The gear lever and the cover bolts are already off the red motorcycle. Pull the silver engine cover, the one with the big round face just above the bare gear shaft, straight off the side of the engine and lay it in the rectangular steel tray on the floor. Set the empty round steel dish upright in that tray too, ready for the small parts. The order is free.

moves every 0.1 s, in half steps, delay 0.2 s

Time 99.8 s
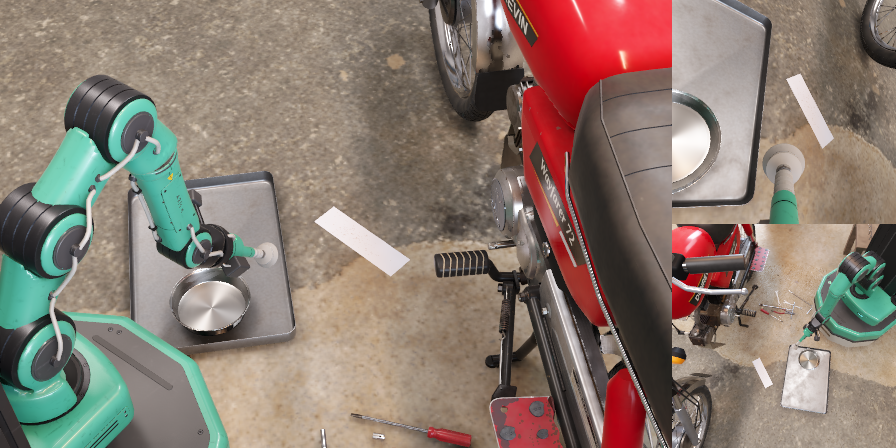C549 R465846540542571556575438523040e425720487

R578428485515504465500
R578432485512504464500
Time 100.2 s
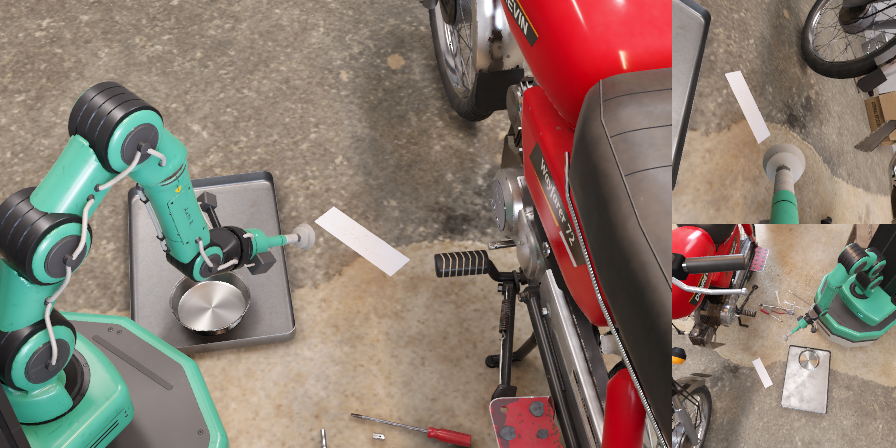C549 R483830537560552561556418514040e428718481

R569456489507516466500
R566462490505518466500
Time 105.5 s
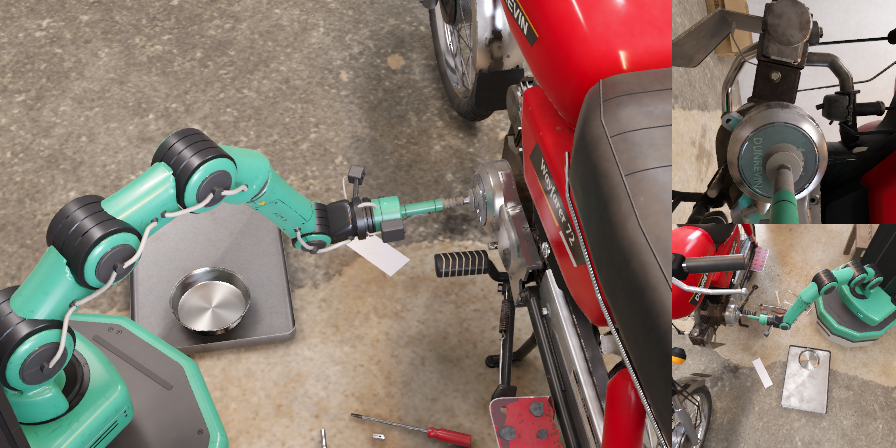C549 R548805533599493514494400497000e445744492

R425468491497496501500
R409470494494488506500
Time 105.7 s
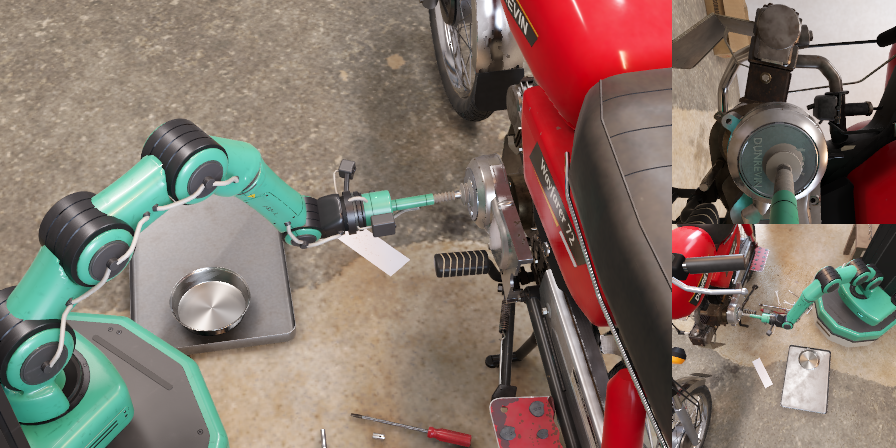C549 R543801532599493514494400497000e441738491

R412476505488482511500
R431482513485476514500
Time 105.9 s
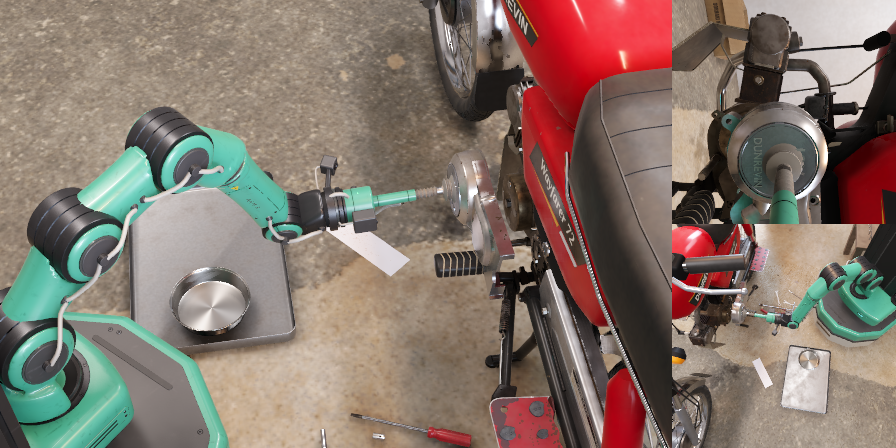C549 R533798531598495517495400498000e436731489

R448490519484472518500
R455494521484472518500
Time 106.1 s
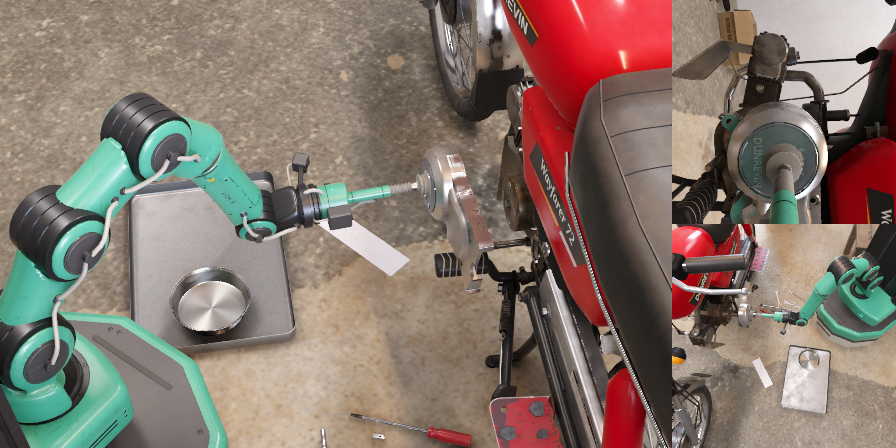C549 R524795532597501525501400502000e430723486

R457498524486472518500
R458502526485472520500
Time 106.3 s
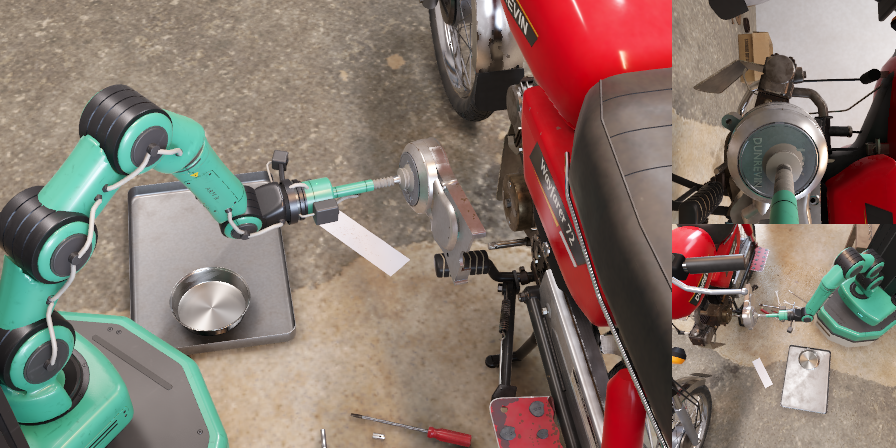C549 R519794534593510535508401508000e427717481

R455504530483474520500
R452506531483474520500
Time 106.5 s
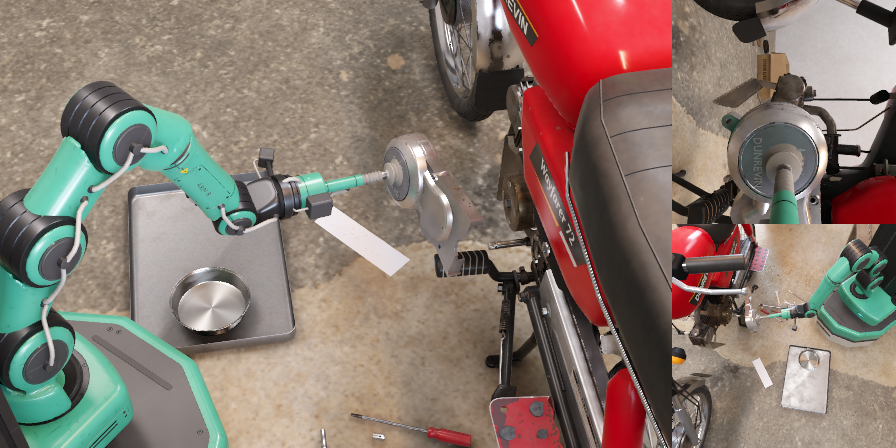C549 R514794537588519544515402514000e424712476

R447512533483474520500
R447516535483474520500
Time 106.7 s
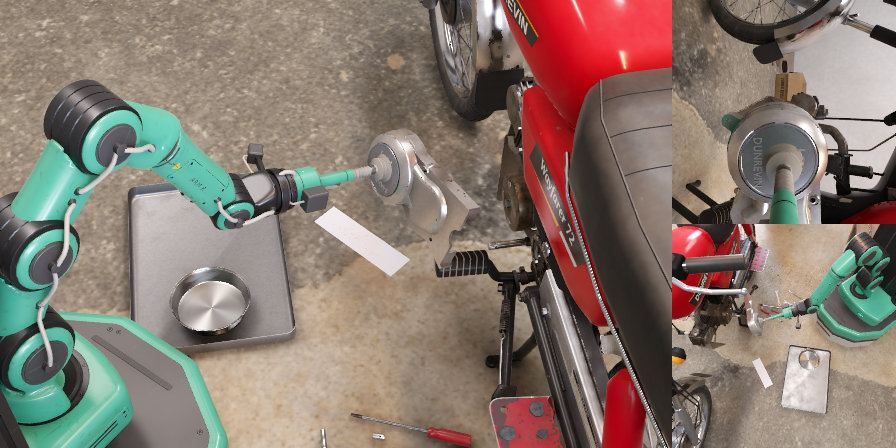C549 R508795540581529551521405522000e421709473

R440524542483474520500
R435534546481476519500
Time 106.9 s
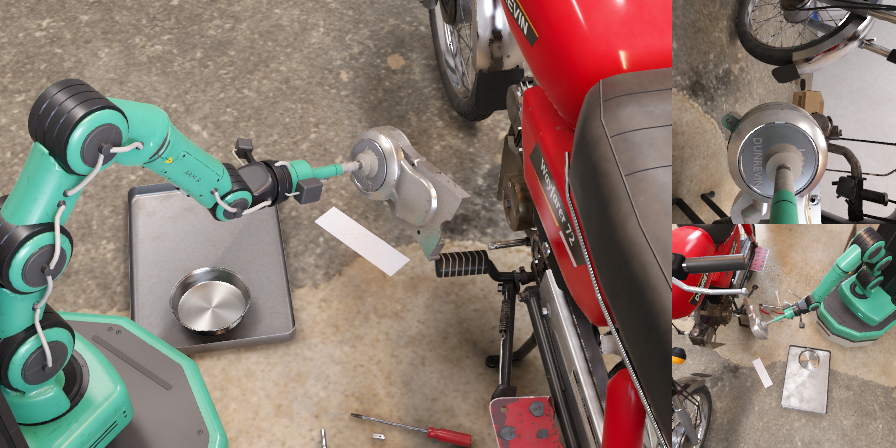C549 R502796544573539557526408529000e418707471

R431542551480476517500
R428550554479478514500
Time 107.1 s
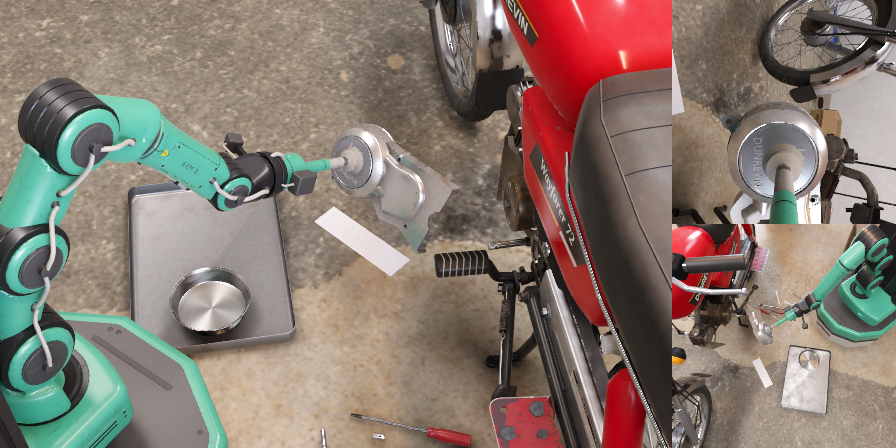C549 R495800549563549560531413538000e417706471

R427554556479478514500
R427554556479478512500
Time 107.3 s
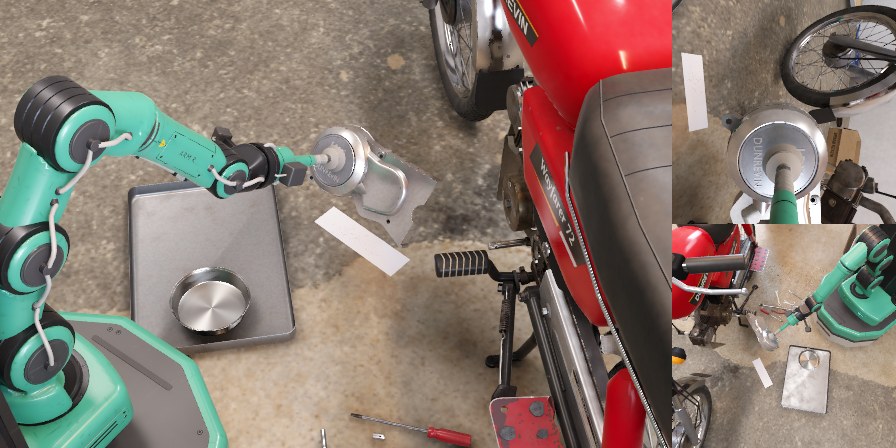C549 R488805555554558561533418548000e416707474

R427556556478480510500
R427556556478480510500
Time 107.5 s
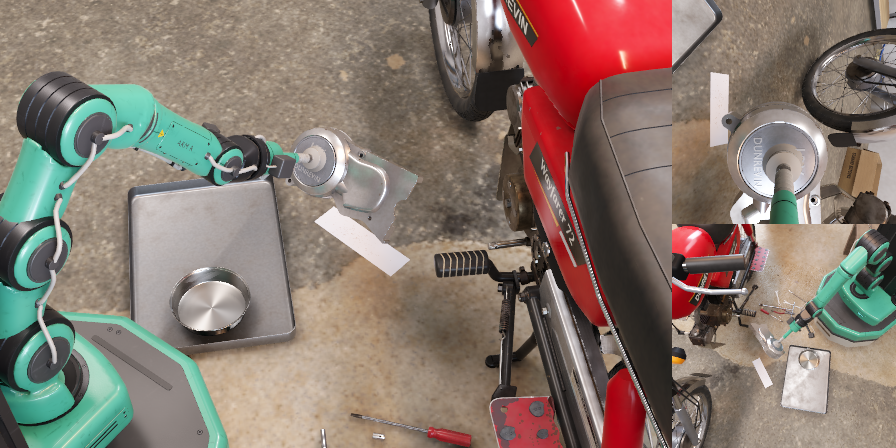C549 R479811561545566560533425557000e416709478

R427556556477478512500
R428556554478480510500
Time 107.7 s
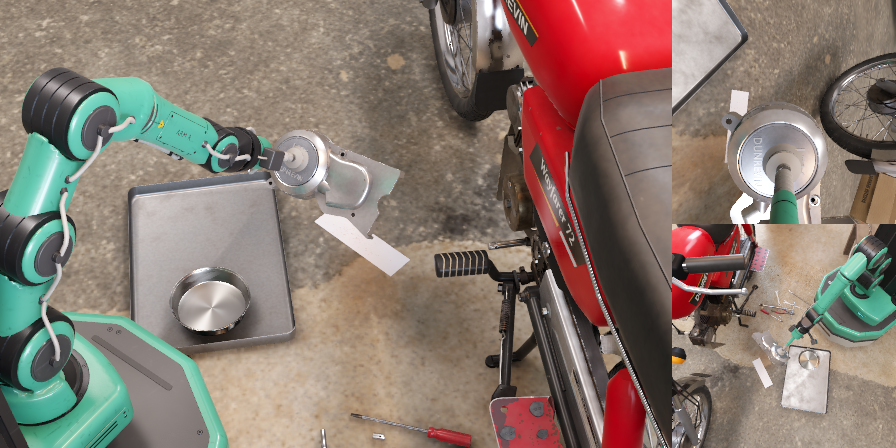C549 R471817568538573557532432566000e416712483

R426556552477480507500
R426556548475482505500
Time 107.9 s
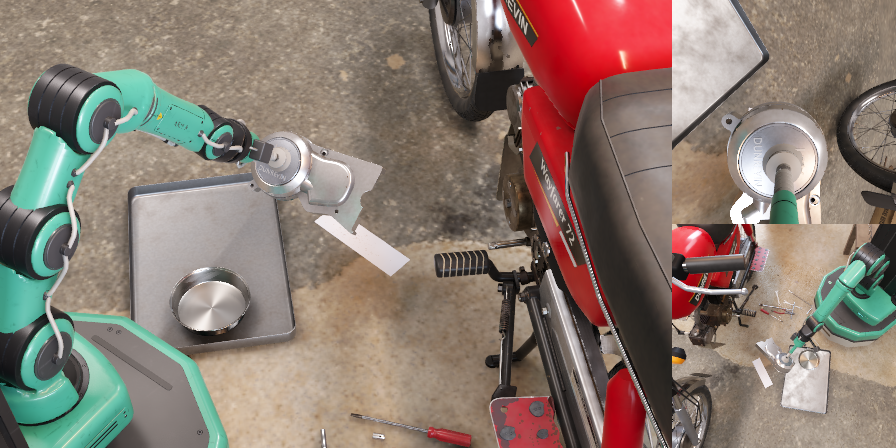C549 R463824574529579554530439574000e416715490

R425556545477482505500
R422558540479480508500
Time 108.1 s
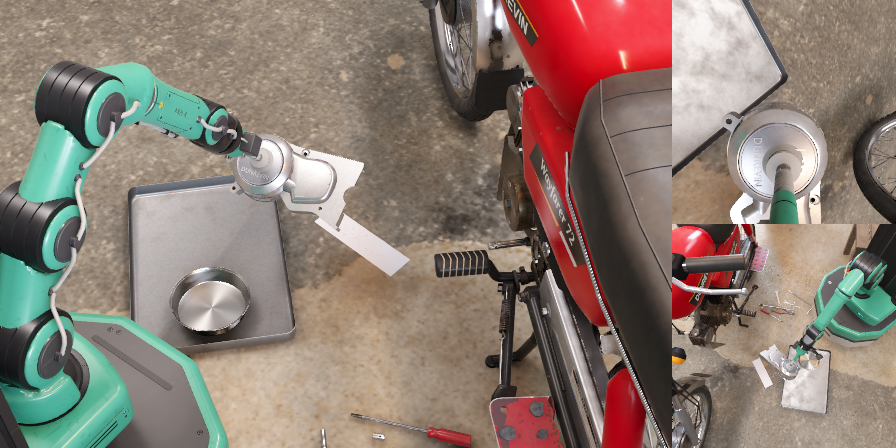C549 R455830580523585548526448581000e414720496

R419560535479480508500
R418560532477480505500
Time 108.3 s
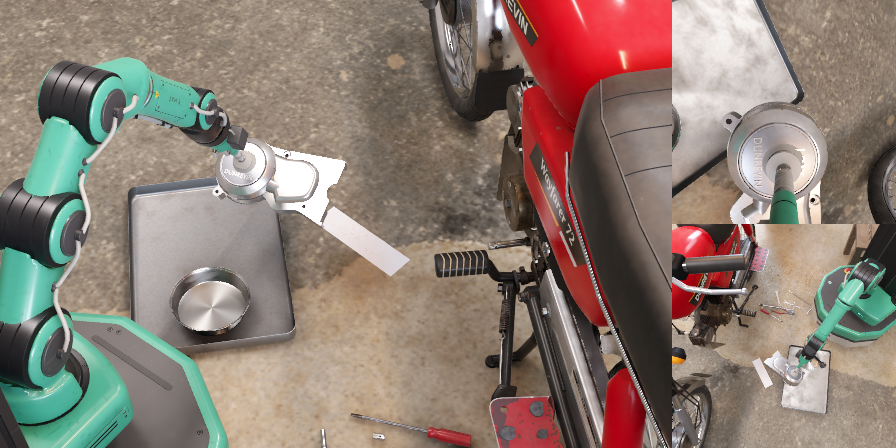C549 R446837585517590541521456587000e413726502

R415560529478480503500
R415560523480480504500
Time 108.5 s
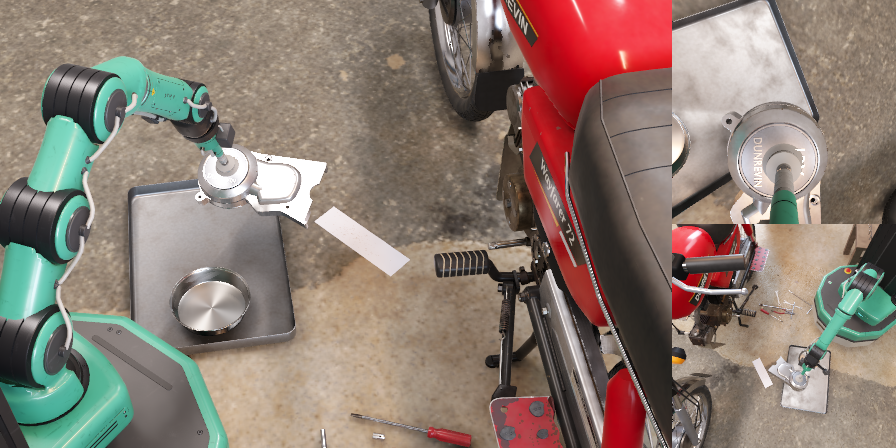C549 R437844589511593534516465592000e410732508

R417564522480480502500
R420566520480482502500
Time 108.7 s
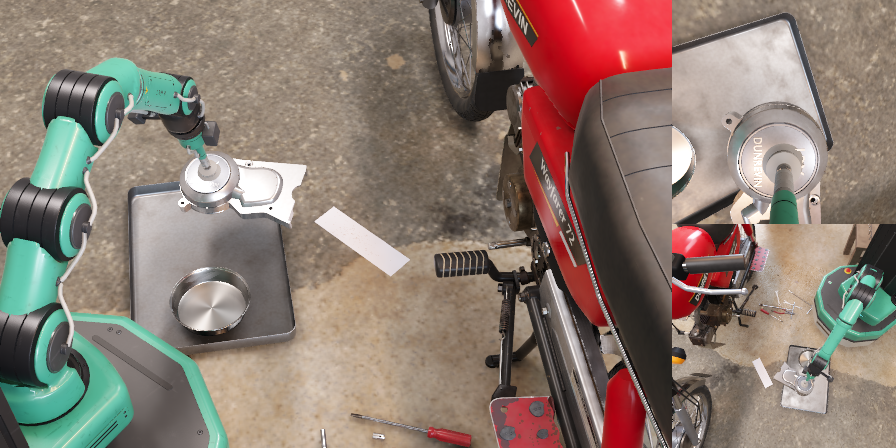C549 R427851592507596526509473596000e407740513

R432576516480484502500
R454584512485488501500
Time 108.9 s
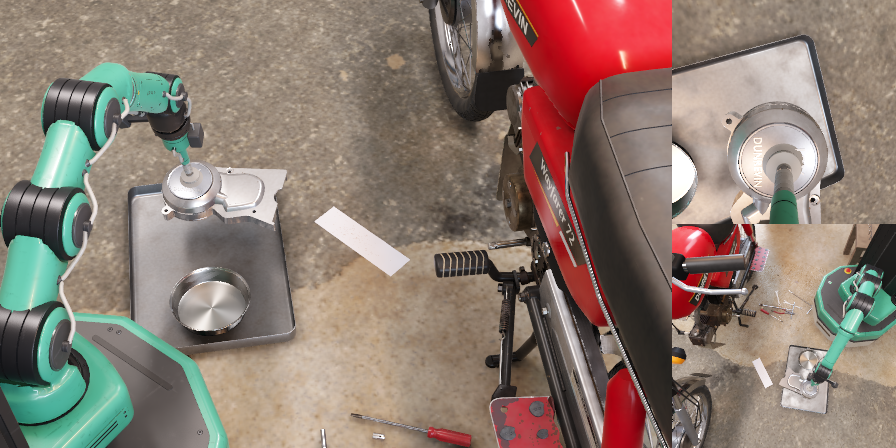C549 R418858594504598518502482598000e403749518

R474580508489494501500
R490560505494498500500
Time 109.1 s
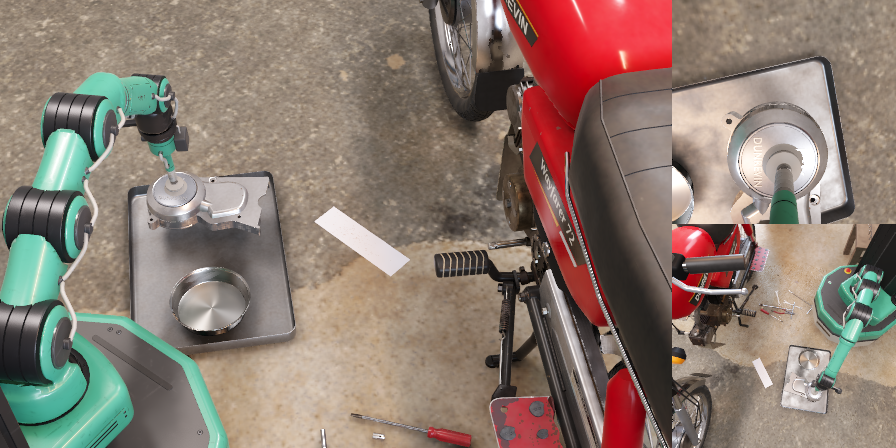C549 R411867595502599511497489599000e401761522

R499540504
R501524503
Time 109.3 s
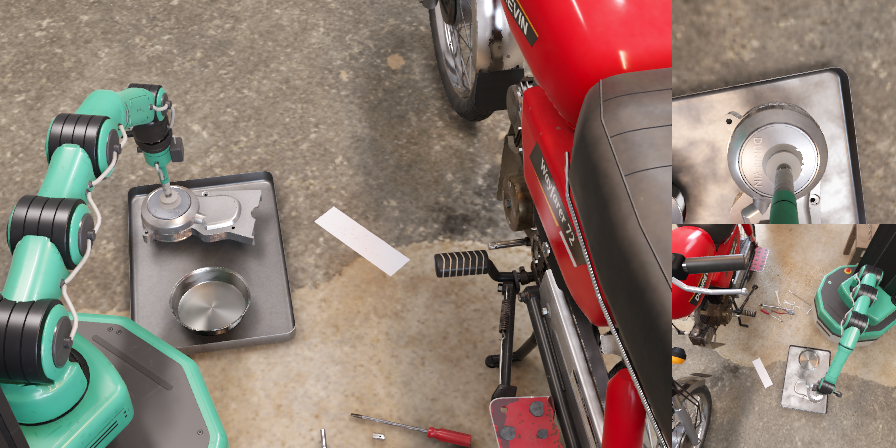C549 R409876596501600507495493600000e401771523

R501514503
R501514503
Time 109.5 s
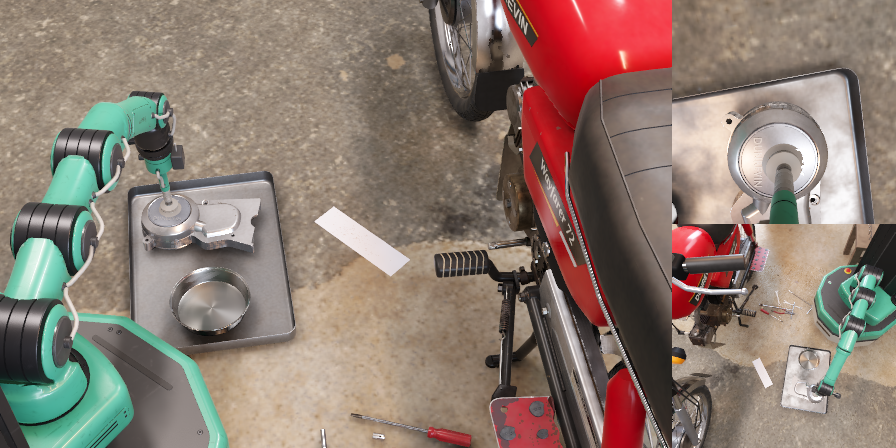C549 R409880596500600506495494600000e401774523

R501512503
hold
